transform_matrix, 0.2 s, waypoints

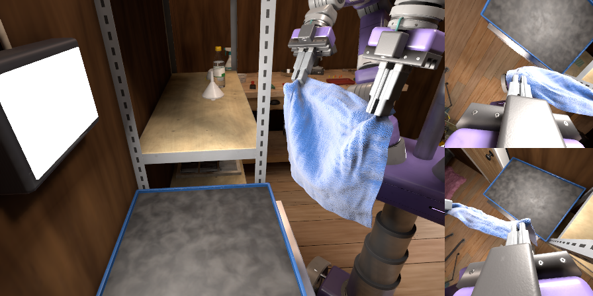R 303 -274 1358, 66 10 -74, 4 -99 -10, 5. L 406 -69 1360, 23 -6 -97, -33 -94 -2, 5. Camera 896 24 1529, -63 -60 -49, -67 74 -3
right matrix: 0.751 0.039 0.660 0.303 -0.039 -0.994 0.103 -0.274 0.660 -0.103 -0.744 1.358; gripper: 0.005
left matrix: 0.915 -0.328 0.234 0.406 -0.323 -0.945 -0.058 -0.069 0.240 -0.023 -0.971 1.360; gripper: 0.005

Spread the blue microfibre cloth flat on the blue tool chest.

right matrix: 0.726 0.121 0.677 0.374 0.018 -0.987 0.157 -0.264 0.687 -0.102 -0.719 1.355; gripper: 0.006
left matrix: 0.920 -0.276 0.279 0.450 -0.274 -0.961 -0.048 -0.049 0.281 -0.032 -0.959 1.356; gripper: 0.006
